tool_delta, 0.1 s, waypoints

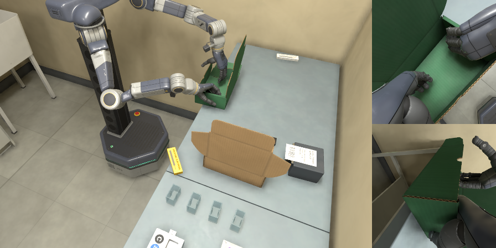R 137 876 923, 64 70 -31, 43 1 90, 3, tips 10 38 123, 21 56 123, 4 57 125, -12 58 121, -28 58 110. L 128 824 1096, -42 87 27, -73 -50 47, 96, tips 15 7 124, 22 -112 121, 4 -104 125, -13 -102 122, -28 -100 105. Base. Camera 1783, 0 74 67, 100 0 0

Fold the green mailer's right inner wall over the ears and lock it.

R509499505499499500497t510536480i499487494m501491496r500497499l501499499 L498502494502496508489t500493500i499515504m500505500r500504500l501504502 B500500500
